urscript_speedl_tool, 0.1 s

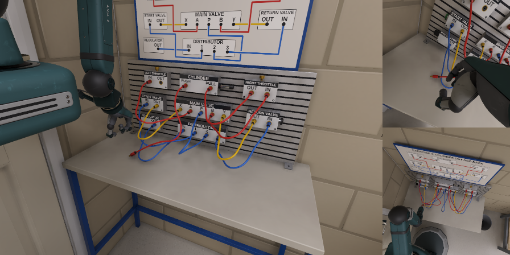R -251 321 660, -23 97 2, 47 9 88, 13, tips 17 27 107, 17 66 108, 7 43 74. Camera 466, 1 39 92, 100 -2 0

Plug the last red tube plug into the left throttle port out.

speedl(in_tool([0.009, 0.057, 0.100, -0.09, -0.35, -0.59]), a=5)
rq_move(221)
set_thumb([0.000, 0.000, 0.000])
set_index([0.000, 0.000, 0.000])
set_middle([0.000, 0.000, 0.000])
